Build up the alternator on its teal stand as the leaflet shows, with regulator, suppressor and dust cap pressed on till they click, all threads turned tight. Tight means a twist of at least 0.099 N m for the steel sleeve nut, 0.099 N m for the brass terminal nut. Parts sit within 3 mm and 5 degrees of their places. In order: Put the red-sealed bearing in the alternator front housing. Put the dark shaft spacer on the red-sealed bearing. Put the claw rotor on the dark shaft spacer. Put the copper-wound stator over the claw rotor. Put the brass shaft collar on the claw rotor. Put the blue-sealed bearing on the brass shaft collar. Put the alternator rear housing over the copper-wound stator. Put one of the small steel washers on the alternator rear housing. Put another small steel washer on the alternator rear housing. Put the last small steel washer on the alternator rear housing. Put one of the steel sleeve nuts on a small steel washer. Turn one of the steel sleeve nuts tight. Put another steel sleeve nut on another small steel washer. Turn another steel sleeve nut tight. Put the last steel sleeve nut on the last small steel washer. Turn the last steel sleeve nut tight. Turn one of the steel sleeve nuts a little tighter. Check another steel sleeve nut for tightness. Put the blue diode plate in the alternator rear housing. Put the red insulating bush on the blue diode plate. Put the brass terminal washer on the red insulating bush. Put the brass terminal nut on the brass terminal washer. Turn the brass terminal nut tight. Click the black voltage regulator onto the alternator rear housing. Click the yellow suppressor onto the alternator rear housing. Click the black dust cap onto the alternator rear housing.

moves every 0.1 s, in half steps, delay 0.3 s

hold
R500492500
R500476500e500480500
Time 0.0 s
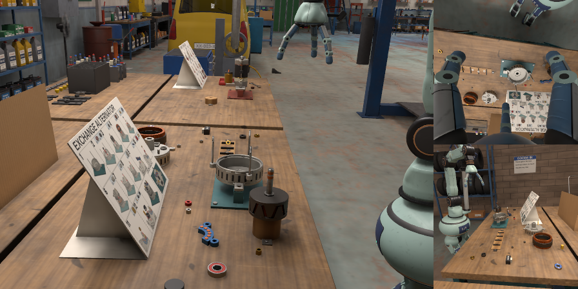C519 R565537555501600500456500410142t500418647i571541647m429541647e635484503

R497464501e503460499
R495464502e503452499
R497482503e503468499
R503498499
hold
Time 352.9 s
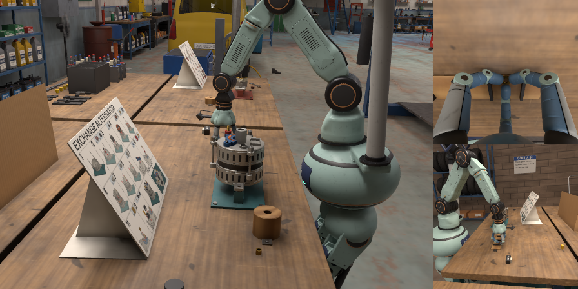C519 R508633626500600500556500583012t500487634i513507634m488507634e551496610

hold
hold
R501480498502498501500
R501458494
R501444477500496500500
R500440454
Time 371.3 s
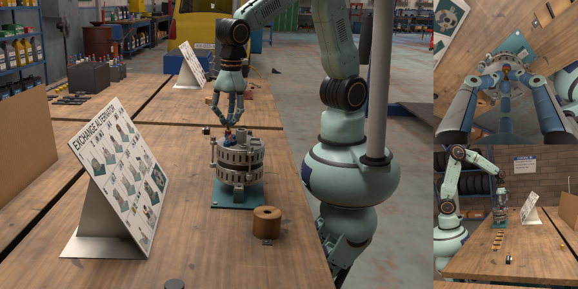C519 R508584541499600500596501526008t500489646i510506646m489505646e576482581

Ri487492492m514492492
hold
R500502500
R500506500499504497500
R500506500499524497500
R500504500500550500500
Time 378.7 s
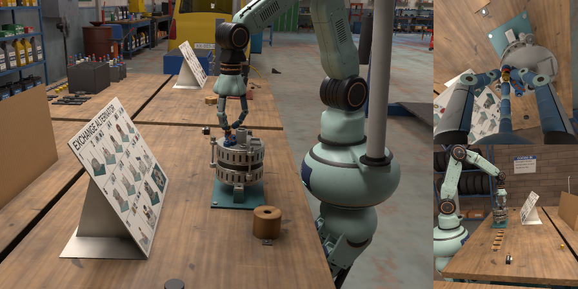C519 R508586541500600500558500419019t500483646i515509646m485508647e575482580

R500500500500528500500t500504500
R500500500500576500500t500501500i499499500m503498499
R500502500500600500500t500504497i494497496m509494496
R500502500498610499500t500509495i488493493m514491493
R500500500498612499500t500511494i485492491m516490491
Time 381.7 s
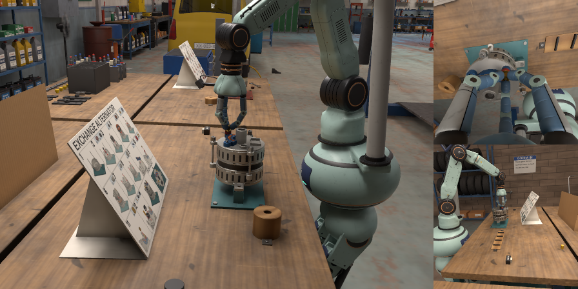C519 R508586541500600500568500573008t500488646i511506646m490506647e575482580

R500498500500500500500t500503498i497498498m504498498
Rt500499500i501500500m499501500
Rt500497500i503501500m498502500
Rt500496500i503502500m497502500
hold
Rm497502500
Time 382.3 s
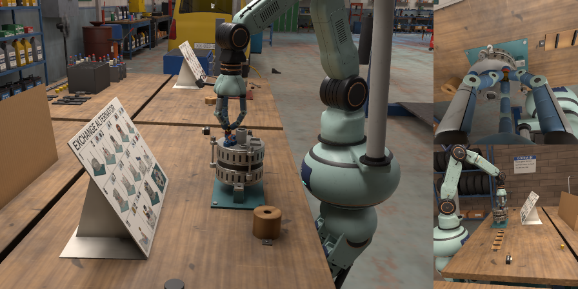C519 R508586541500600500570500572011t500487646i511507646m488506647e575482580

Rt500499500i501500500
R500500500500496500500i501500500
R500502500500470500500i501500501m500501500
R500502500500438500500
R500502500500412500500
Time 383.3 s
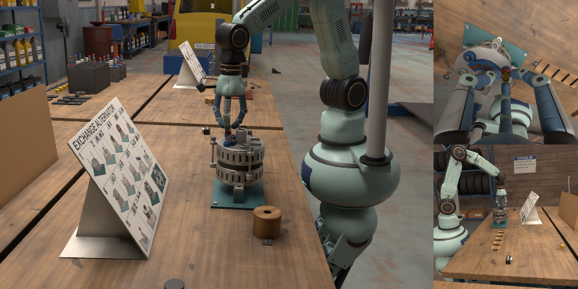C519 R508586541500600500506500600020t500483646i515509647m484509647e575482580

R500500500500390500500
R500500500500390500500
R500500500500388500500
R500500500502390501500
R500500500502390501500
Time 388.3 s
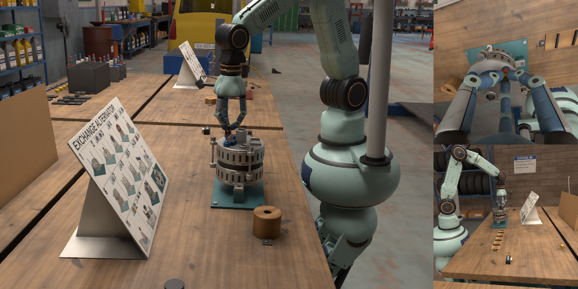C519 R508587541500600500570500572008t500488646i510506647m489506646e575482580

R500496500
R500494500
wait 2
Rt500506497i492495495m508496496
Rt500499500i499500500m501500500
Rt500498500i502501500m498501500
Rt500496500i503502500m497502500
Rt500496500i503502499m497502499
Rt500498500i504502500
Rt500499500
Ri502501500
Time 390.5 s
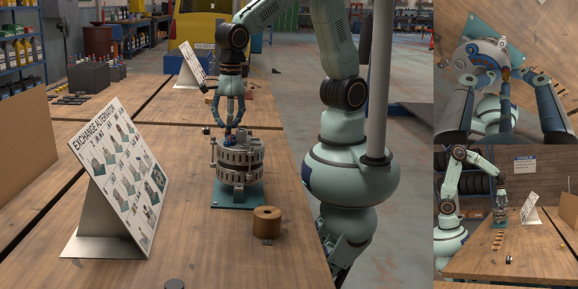C519 R508586541500600500485500599020t500483646i516509647m485509646e575482580

R500500500500390500500
R500500500502390501500
R500500500502390501500
R500500500500390500500
R500500500500390500500
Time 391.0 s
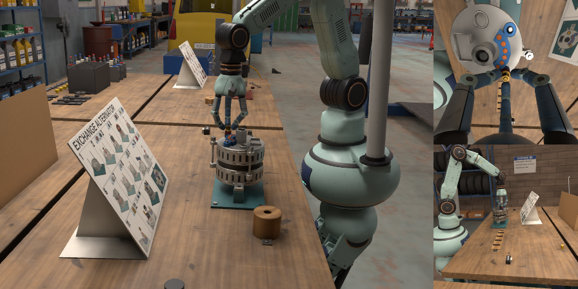C519 R508586541500600500408500538020t500483646i516509647m485509646e575482580

R500500500502390501500
R500500500502388501500
R500500500503390499500
R500500500501392498500
R498500499500390500500
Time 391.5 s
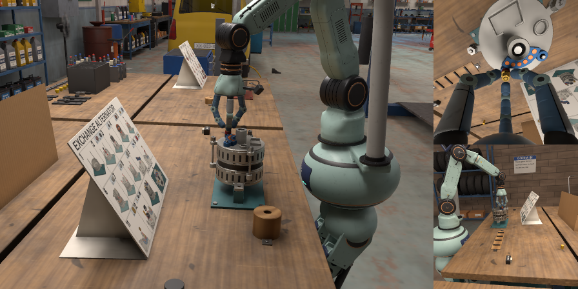C519 R508586541500600500420500440020t500483646i516509647m485509646e575482580

R498500499499390502500
R500500500502388501500
R502500501502388501500
R500500500500388500500
R500500500500390500500t500505500i496497500m504498500
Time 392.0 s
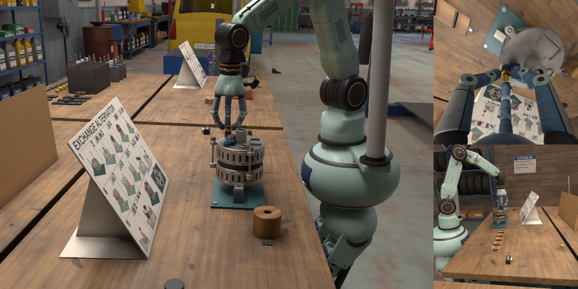C519 R508586541500600500510500401020t500483646i516509647m485509646e575482580

R500500500502388501500
R500500500500428500500t500505500i495497500m504498500
R500500500500496500500t500505500i495498500m504498500
R500500500500554500500t500501500i499500500m501500500
R500500500500590500500t500504497i493496496m506496496
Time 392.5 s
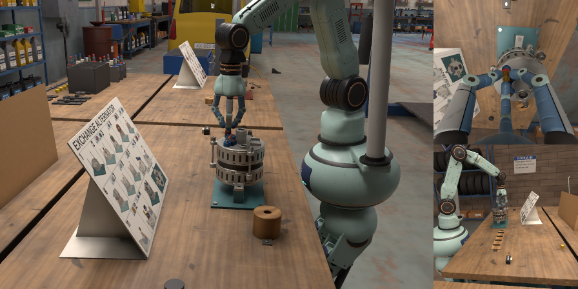C519 R508586541500600500591500459014t500486647i513507647m487508646e575482580

R500500500500608500500t500509495i488493492m511493493
R500500500500612500500t500512494i484491490m515491491
R500498500498612499500i485492491
R500498500498612499500t500511494m513492492
R500498500500612500500
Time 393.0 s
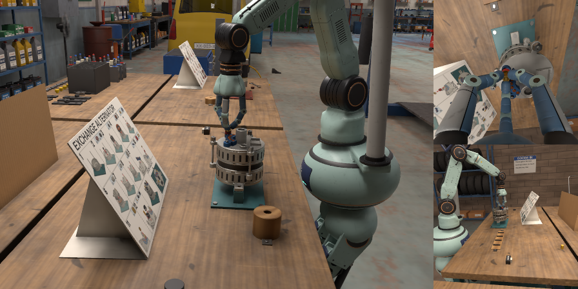C519 R508586541500600500562500421009t500488646i511506647m489507646e575482580

R500498500500612500500
R498498499500612500500
R498498499500612500500
R498498499498610499500
R500498500497612501500
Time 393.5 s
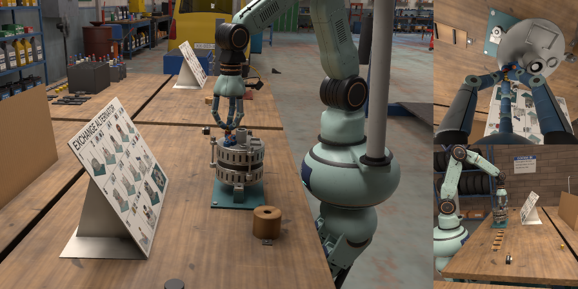C519 R508586541500600500463500407008t500488646i511506646m490506646e575482580

R500498500500612500500
R498498499500612500500
R498498499500612500500
R500498500498612499500
R499498502498610499500
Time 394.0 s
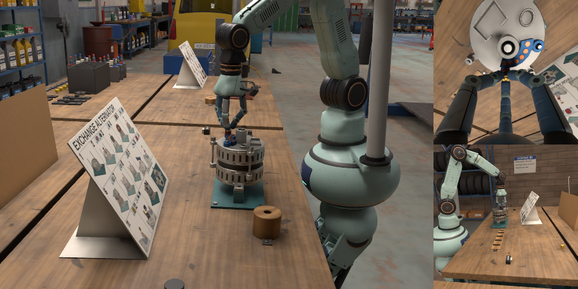C519 R508586541500600500401500486008t500488646i511506646m489506646e575482580

R499498502500612500500
R500498500500612500500
R500498500500612500500
R500498500500612500500
R500498500500612500500
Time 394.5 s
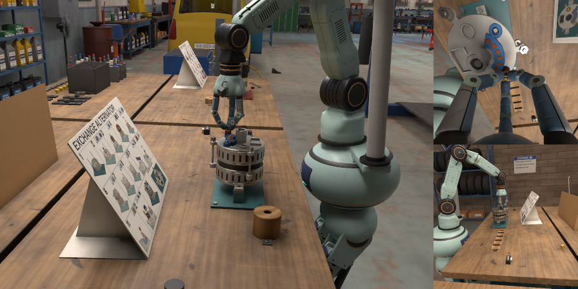C519 R508587541501600500438500578008t500488646i510506646m489506646e575482580

R500498500500610500500
R500498500500610500500
R500498500500586500500
R500498500500542500500
hold
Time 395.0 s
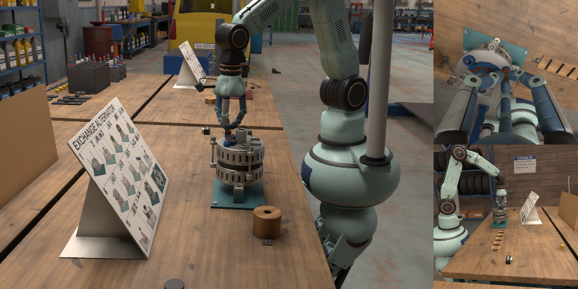C519 R508587541500600500537500593008t500488646i510506646m489506646e575482580

hold
Rt500508496i490493494m510494494
Rt500503499i497498498m504498498
Rt500499500i501501500m499501500
Rt500497500i503502500m497502500
Rt500496500i503502500m497502500
hold
Rt500498500i502501500
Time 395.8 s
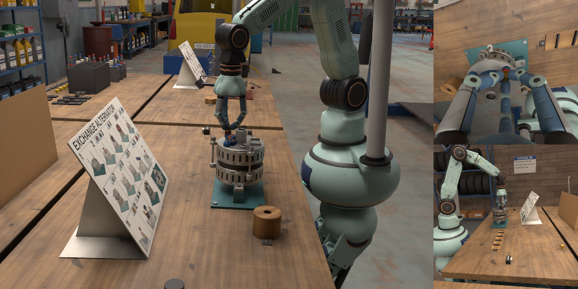C519 R508586541500600500569500572011t500487647i512507647m488506646e575482580

Rt500499500
R500500500500496500500t500499500
R500500500500470500500t500499500m499501500
R500500500500440500500
R500500500500414500500
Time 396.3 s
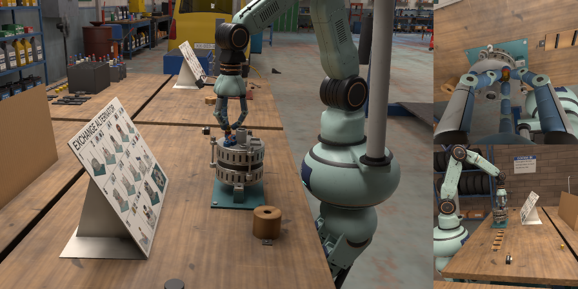C519 R508586541500600500569500572018t500483646i515509646m485508646e575482580

R500500500500398500500
R500500500500392500500
R500500500500390500500
R499500502499390502500
R499500502499390502500
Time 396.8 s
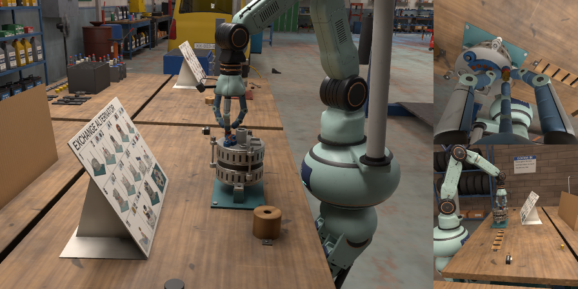C519 R508586541500600500507500600020t500482646i515509646m484509646e575482580

R500500500502390501500
R500500500502392501500
R500500500500392500500
R500500500500390500500
R500500500502390501500
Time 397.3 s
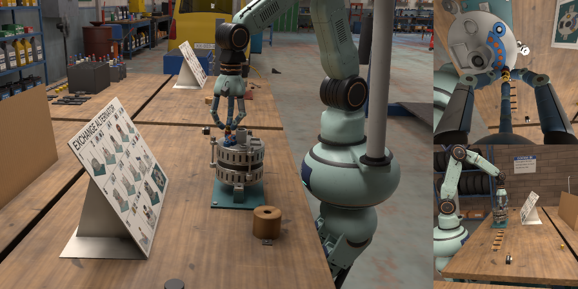C519 R508586541500600500418500557020t500482646i515509646m484509646e575482580

R500500500502390501500t500505500i496498500m504498500
R500500500500390500500
R500500500500404500500t500505500i496498500m504498500
R500500500500462500500t500499500i499500500m504497500
R500500500501528498500t500499500m504497500
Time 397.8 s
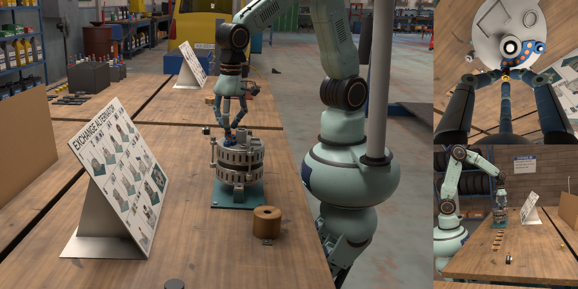C519 R508586541500600500409500459016t500485647i514508647m486508647e575482580

R500500500501576498500t500502499i498499499m501499499
R500502500500602500500t500507497i492495496m506496496
R500502500500610500500t500511495i487492493m511493493
R500500500500612500500t500513494i484491491m514491491
R500500500500612500500
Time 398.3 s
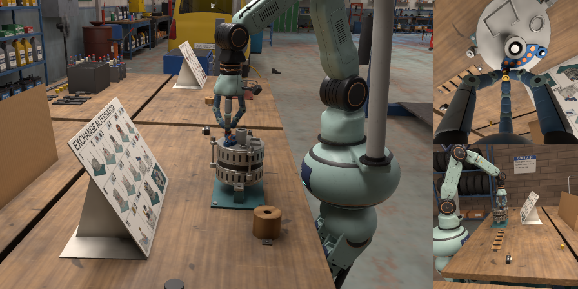C519 R508586541501600500406500466012t500486647i512507647m489507647e575482580

R500498500500612500500
R500498500498612499500i487491491m514493491
R500500500497610501500
R500498500499610502500
R500498500500612500500
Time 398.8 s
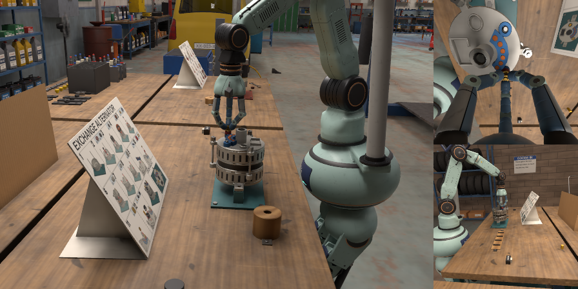C519 R508587541501600500423500564008t500488646i510507646m489506646e575483580

R500498500500612500500
R500498500500612500500
R500498500500612500500
R500498500498606499500
R498498499498564499500
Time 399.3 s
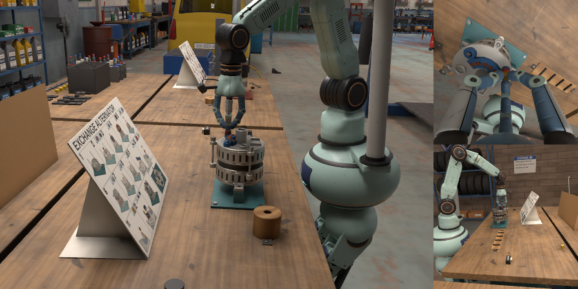C519 R508587541500600500516500599008t500488646i510507646m490506646e575482580

R498498499500524500500
Rt500510495i489492493m512494493
R500498500i488491492m514493492
Rt500508496i490493494m511494494
Rt500503499i496498498m504498498
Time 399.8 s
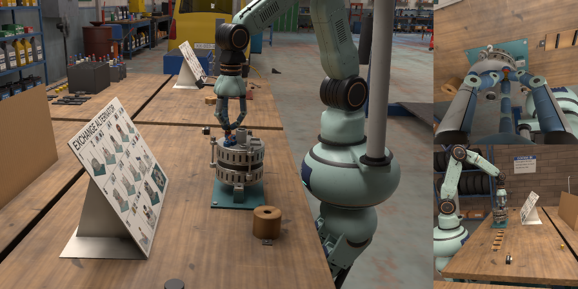C519 R508587541500600500570500572008t500488646i510507646m489506646e575482580

Rt500499500i501500500m499500500
Rt500497500i503501500m497502500
Rt500496500i503501500m497502500
hold
Rt500498500i502501500
Rt500499500
R500500500500496500500t500499500i502500500m499500500
R500500500500470500500
R500500500500438500500
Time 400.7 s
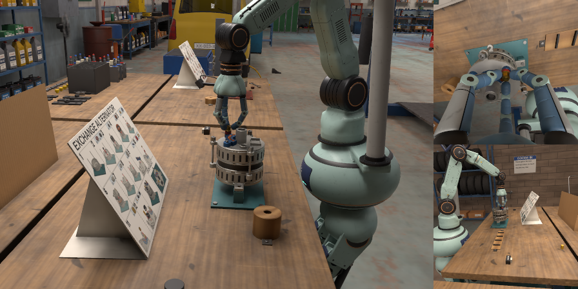C519 R508586541500600500569500572017t500483647i514509646m486509646e575482580

R500500500500416500500
R500500500502402501500
R500500500502398501500
R500500500500394500500
R500500500500394500500
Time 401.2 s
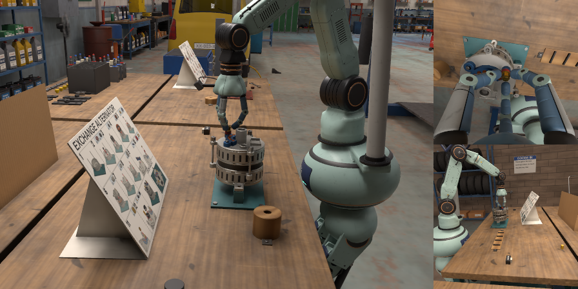C519 R508586541500600500536500593019t500482647i515509646m485509646e575482580

R500500500500396500500
R500500500500396500500
R500500500500396500500
R500500500502394501500
R500500500502396501500
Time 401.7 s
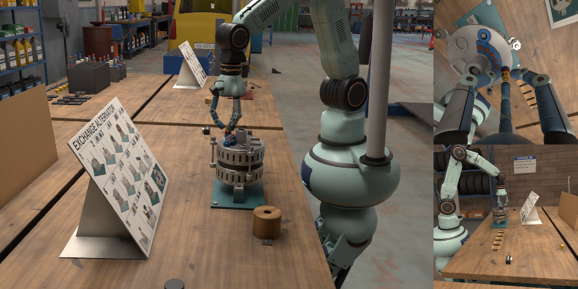C519 R508586541500600500443500582019t500482647i515509646m485509646e575482580

R500500500500396500500
R500500500500396500500
R500500500500396500500
R500500500502396501500
R500500500502396501500
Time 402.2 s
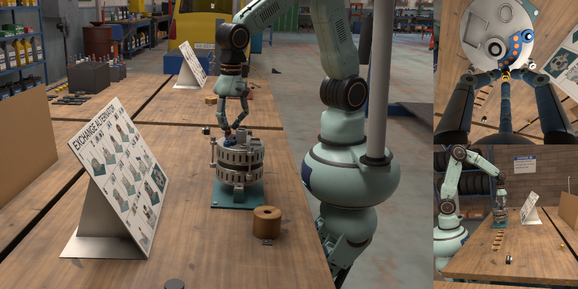C519 R508586541500600500400500499019t500482647i515509646m485509646e575482580

R500500500500396500500
R500500500500396500500
R500500500502396501500
R500500500502394501500
R500500500500402500500
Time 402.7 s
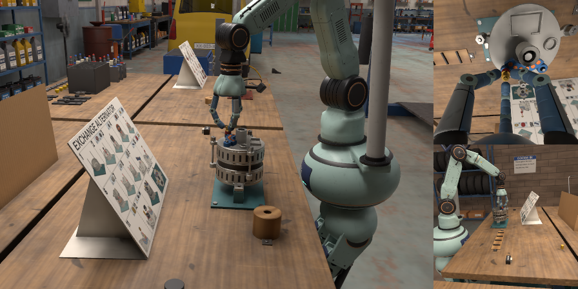C519 R508586541500600500445500416019t500482647i515509646m485509646e575482580

R500500500500440500500
hold
hold
R500500500500500500500t500505500i496498500m504498500
hold
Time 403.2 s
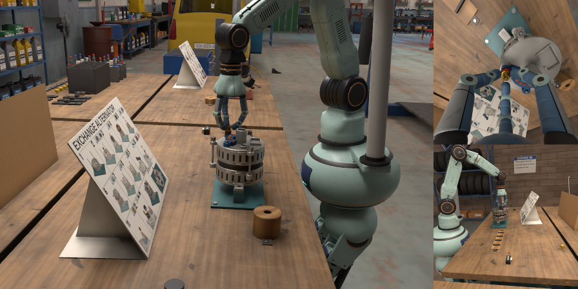C519 R508586541500600500526500403019t500482647i515509646m485509646e575482580

Rt500505500i496498500m504498500
Rt500505500i496497500m504498500
Rt500500499i500499500m504497500
Rt500510494i487493492m512493492
Rt500520487i475486481m524486481
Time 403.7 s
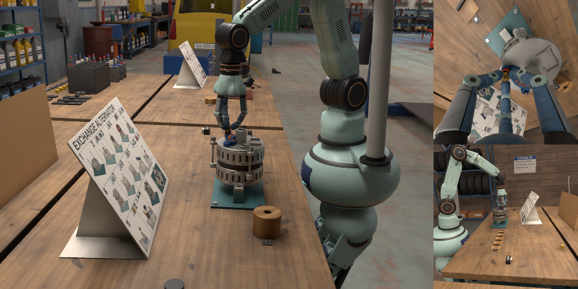C519 R508586541500600500527500404012t500487647i512507647m488507647e575482580

Rt500528482i467482472m532482471
R500500500500504500500m530482473
R500502500500524500500t500525483i470483474m528483475
R499506502501550498500t500520486
R500506500500568500500
R500506500500578500500
